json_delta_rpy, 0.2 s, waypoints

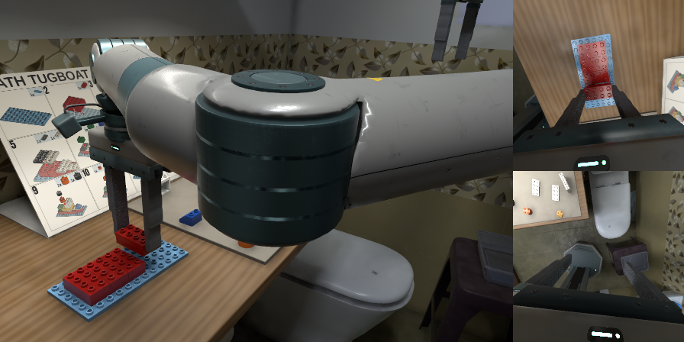R 407 -167 322, 0 0 -100, 0 -100 0, 128. L 532 598 55, 0 -1 -100, 97 24 0, 62. Camera 32 829 385, 66 -65 -38, -68 -73 5

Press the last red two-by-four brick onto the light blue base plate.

{"right": {"position": {"x": -0.1, "y": -0.2, "z": 0.0}, "rotation": {"roll": 0.1, "pitch": -0.1, "yaw": 0.0}}, "left": {"position": {"x": 0.2, "y": -0.8, "z": 0.7}, "grip": 0.41}}
